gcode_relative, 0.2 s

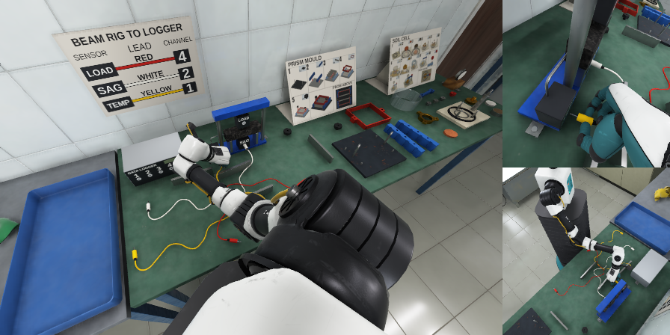R 481 -454 28, 32 -7 -95, -50 -86 -10, 1, tips 18 36 106, 19 58 108, 7 45 63, -10 43 56, -22 42 51. Base. Head -55 51. Camera 37 -67 703, 36 -51 -78, -82 -57 0

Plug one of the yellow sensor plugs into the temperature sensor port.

G91 G1 X0.0 Y0.0 Z0.0 A0.0 B0.0 C0.0 S0.0
